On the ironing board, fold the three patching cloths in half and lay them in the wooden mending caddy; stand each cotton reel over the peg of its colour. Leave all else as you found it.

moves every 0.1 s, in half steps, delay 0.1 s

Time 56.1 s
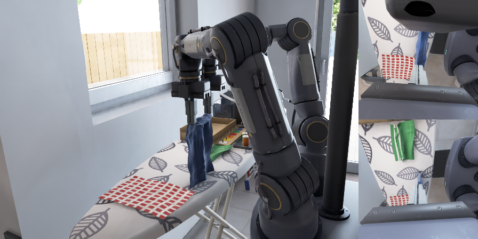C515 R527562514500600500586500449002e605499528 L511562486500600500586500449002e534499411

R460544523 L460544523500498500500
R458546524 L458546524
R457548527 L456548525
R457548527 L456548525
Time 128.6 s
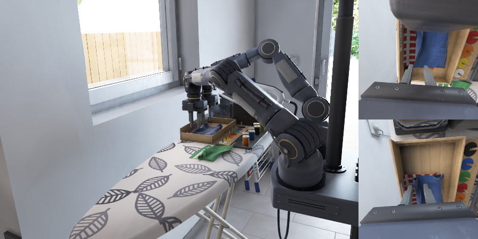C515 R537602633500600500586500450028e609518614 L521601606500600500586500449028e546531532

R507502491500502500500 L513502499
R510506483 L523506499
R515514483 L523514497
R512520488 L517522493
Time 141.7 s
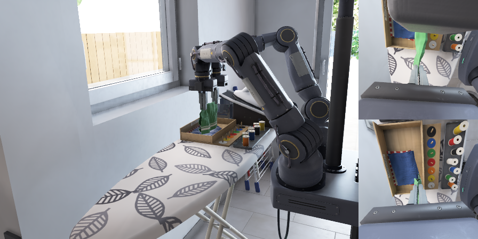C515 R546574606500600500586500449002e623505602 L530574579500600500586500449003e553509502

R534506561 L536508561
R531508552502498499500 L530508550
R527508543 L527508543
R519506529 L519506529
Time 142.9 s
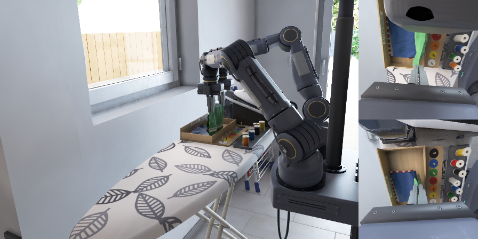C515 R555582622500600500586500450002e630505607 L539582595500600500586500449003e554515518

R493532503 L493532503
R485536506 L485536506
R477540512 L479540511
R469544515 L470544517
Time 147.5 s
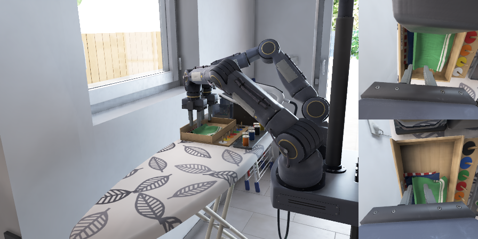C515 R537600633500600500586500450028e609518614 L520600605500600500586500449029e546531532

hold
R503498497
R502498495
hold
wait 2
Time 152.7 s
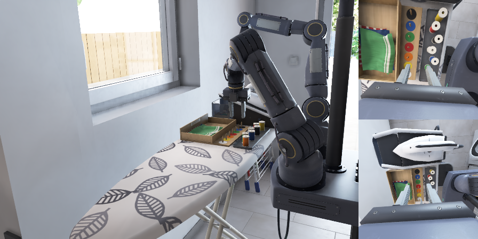C515 R589539636500600500586500449044e655500599 L570587589507599514586501450042e560506506

R579486523502500499504 L571518518505500496500
R572492522 L564520523507500497500
R565494520502500499504 L555524527507500497500
R555496518 L544526527505500496500
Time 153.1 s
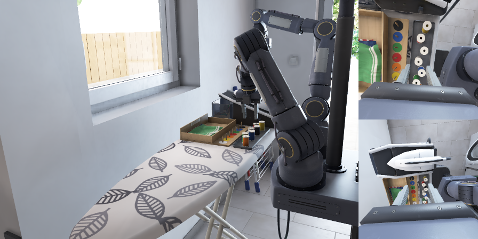C515 R605537641500600500586501449052e664500594 L584590593510598517586500449042e563506511

R547496515499500498504 L536528528505500496500
R534496509 L528524525507500497500
R524496505 L520520522
L511512511504500498500
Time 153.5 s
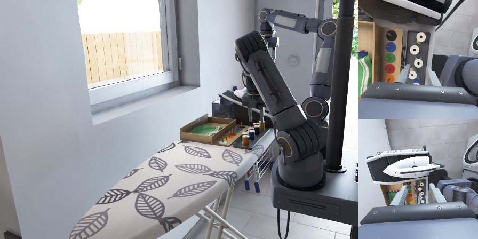C515 R615536645500600500586500450060e668500592 L592596600512597521586500449042e565508518

L503504503
hold
hold
R501498497
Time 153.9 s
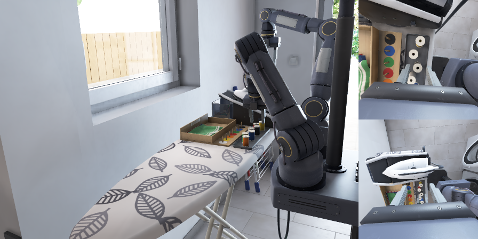C515 R616536645500600500586500449060e668500591 L593598601513597522586500449042e565509519

hold
L501506497
L499522498
L499536498
L498542496
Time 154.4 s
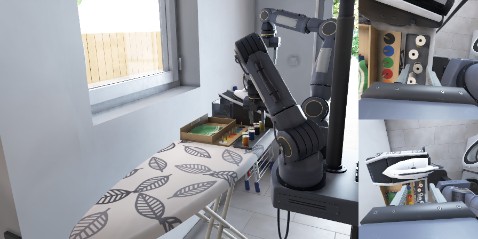C515 R616536645500600500586500450060e668500591 L593601601513597522586500449042e565510520

L501538497
L501530497
L501518497
L501508497
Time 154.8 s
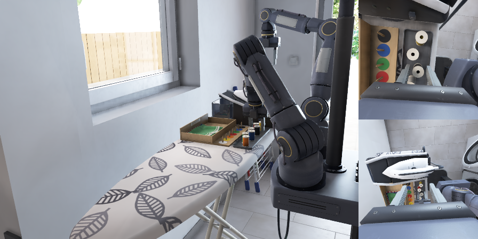C515 R616536645500600500586500449060e668500591 L593608601513597522586500449042e565512524

L501502497
hold
L501498497500502500497
hold
hold
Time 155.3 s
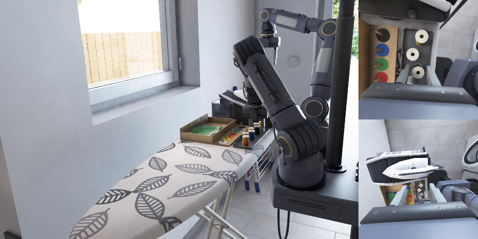C515 R616536645500600500586500450060e668500591 L593609601513597522586500449042e565512524

L499500498500500500497
L499500498500500500497
L501498497500498500497
L500498496500498500497
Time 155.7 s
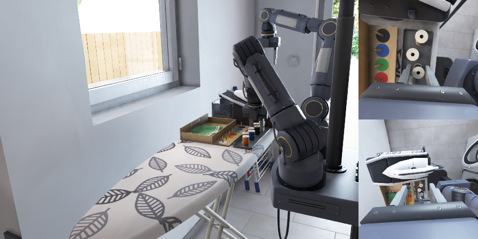C515 R616536645500600500586500450060e668500591 L593609602513597522586500449036e564512524

L500498496500500500497
L501498497500500500497
L502498499500500500497
L501500497500500500497
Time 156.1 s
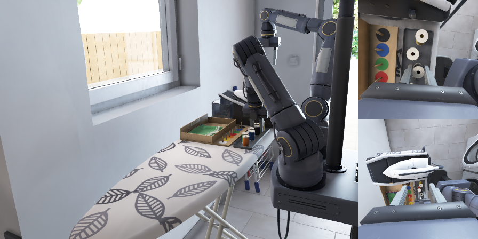C515 R616536645500600500586500450060e668500591 L593609601513597522586500449030e564512524

L501500497502500499497
L500500496502500499497
hold
L501500497500500500497
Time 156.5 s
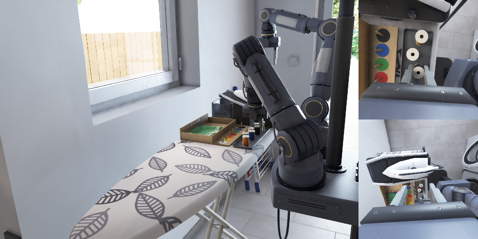C515 R616536645500600500586500450060e668500591 L593609601513596523586500449027e564512524

hold
hold
L499488498
L499476498
L500462500
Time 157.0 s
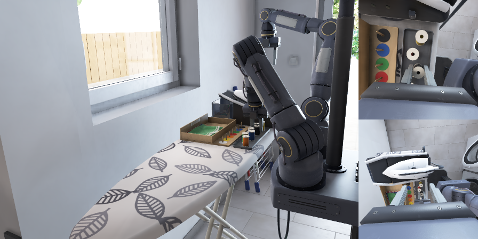C515 R616536646500600500586500449060e668500591 L593607601513597522586500449027e564512524

L501454502
L497446508
L494444518
L488446533
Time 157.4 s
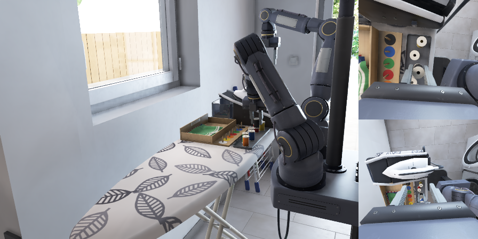C515 R616536645500600500586500450060e668500591 L593598603513597523586500449027e565510521

L483456546
L478468557
L478482561
L476494567
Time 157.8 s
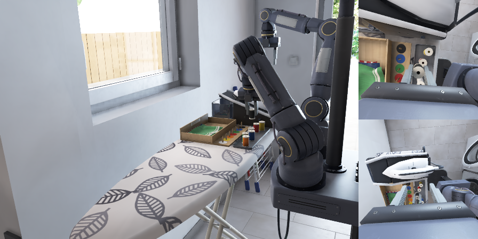C515 R616536645500600500586500449060e668500591 L589590613513597522586500449027e565512525

L475504565
L477512559
L479518554
L484526544
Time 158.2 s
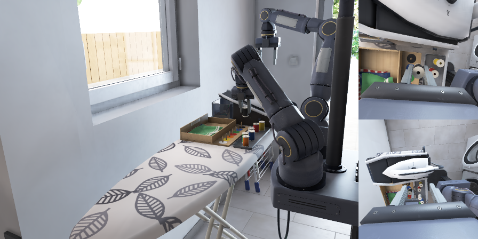C515 R616536645500600500586500450060e668500591 L584592626513597522586500449027e565520535

L488530533
L493528518500500500500
L497522508
L498514501
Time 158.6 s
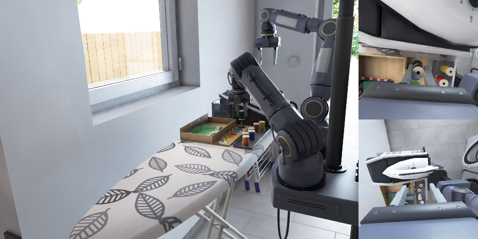C515 R616536645500600500586500450060e668500591 L582597633514597522586499449027e566527543

hold
L501498497501500502500
hold
hold
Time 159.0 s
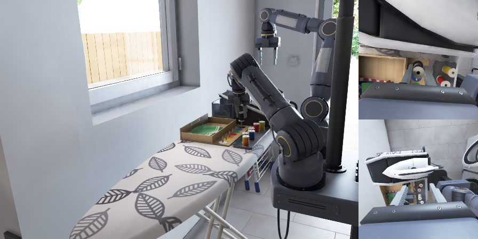C515 R616536645500600500586500450060e668500591 L582599633513597522586500449027e566528543

hold
L500504496
L500508496
L501510497502500499500
L501510497
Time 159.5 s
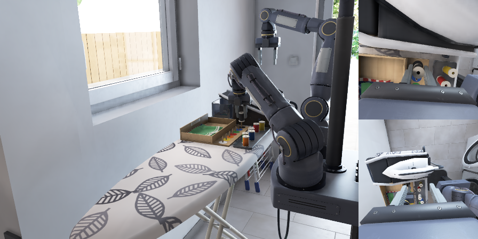C515 R616536645500600500586500450060e668500591 L582600633513597522586500449027e566528543

L501512497
L499512498
L499510498
L501510497
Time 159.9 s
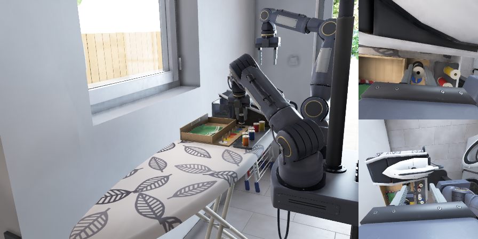C515 R616536645500600500586500450060e668500591 L582602633513597523586500449027e565528544

L501510497
L501510497
L500510496
L500510496
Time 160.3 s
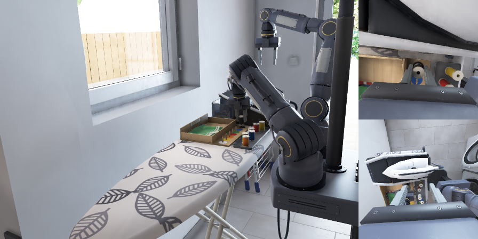C515 R616536645500600500586500450060e668500591 L582605633513597523586500449027e565529544

L501510497
L501510497
L501506497
L501502497
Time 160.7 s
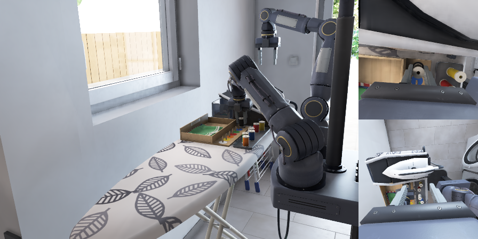C515 R616536645500600500586500450060e668500591 L582607633513597523586500449027e565530544

hold
hold
L501498497
L501500497499500498514
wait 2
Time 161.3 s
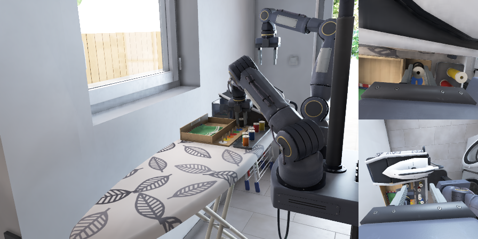C515 R616536645500600500586500450060e668500591 L582608633513597522586500449027e564530545

hold
hold
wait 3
L501494497
L501486497
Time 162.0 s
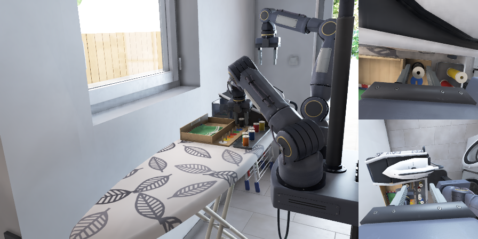C515 R616536645500600500586500450060e668500591 L582608633514597522586499449041e564530545

L501474497
L501460497
L501454497
L501468497
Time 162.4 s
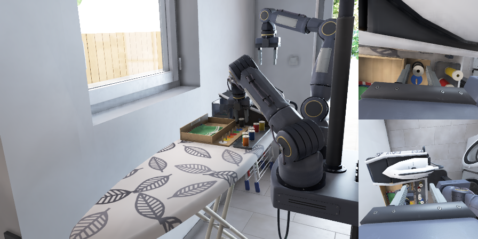C515 R616536645500600500586500450060e668500591 L582603633514597522586499449041e565529544

hold
L499496498
hold
L500496494
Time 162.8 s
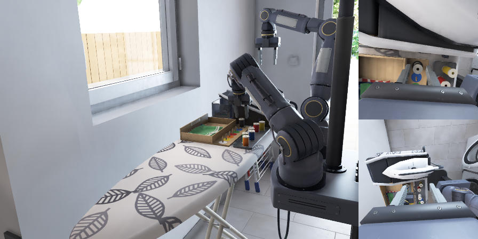C515 R616536645500600500586500450060e668500591 L582599633514597522586499449041e565528543

L501486482
L501476467501500502500
L502472449
L502476436
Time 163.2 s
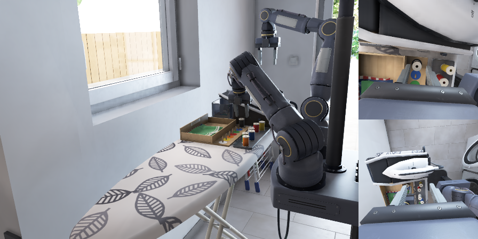C515 R616536645500600500586500450060e668500591 L582597630514597522586500449041e565525540

L502482428
L502484421
L503488419
L503490414
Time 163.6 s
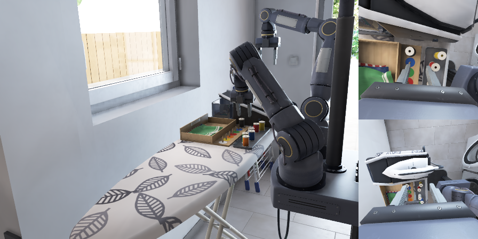C515 R616536645500600500586500450060e668500591 L582593617513597523586500449041e562516529

L503494414
L504498416
L502504417498500501500
L502512421
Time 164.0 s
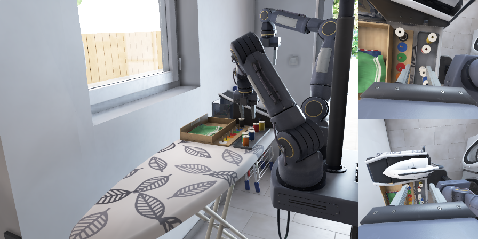C515 R616536645500600500586500450060e668500591 L582592600513596523586500449041e561508514

L502524432
L503534445
L501542465
L501546482
